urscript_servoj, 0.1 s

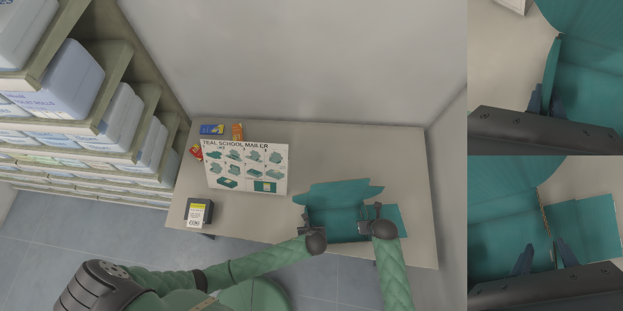R joints 11 36 -29 101 38 -73 -4, 688 -283 56, 26 18 -95, 56 -83 0, 47. L joints 2 -1 -42 98 -26 -92 74, 567 -82 33, 39 24 -89, 55 -83 2, 15. Torso joints 939. Base. Camera 324 -118 1325, 27 36 -89, 50 -84 -19
servoj([0.1848, 0.6302, -0.5122, 1.7581, 0.6555, -1.2766, -0.0762]) # right
rq_move(147) # right
servoj([0.0313, -0.0187, -0.7406, 1.7131, -0.4477, -1.6028, 1.2851]) # left
rq_move(221) # left
set_torso([0.939])
set_base([0.000, 0.000, 0.0000])

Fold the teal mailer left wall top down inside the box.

servoj([0.0345, -0.0206, -0.7427, 1.7079, -0.4519, -1.6117, 1.2819]) # left
rq_move(255) # left
set_base([0.000, 0.000, 0.0001])
